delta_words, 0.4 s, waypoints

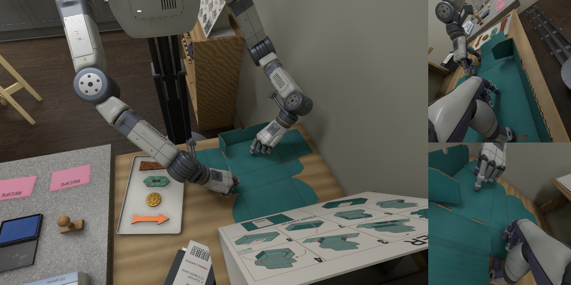R 40 743 341, 8 100 0, 100 -8 4, 26, tips 16 19 107, 16 75 108, 7 44 74, -10 40 66, -22 39 59. L 200 731 507, 0 100 -1, 83 0 56, 54, tips 15 1 124, 16 -93 125, 6 -44 72, -10 -41 64, -21 -40 58. Base. Camera 747, 1 81 59, 100 -2 0

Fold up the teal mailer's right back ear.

R right 14 down 11 near 1 ccw 1t500500500i500500500m500500500r500500500l501500500 L down 21 away 1 tipaway 3 tipright 3 open 1t500500500i499498500r500500501l500500500 B500500500
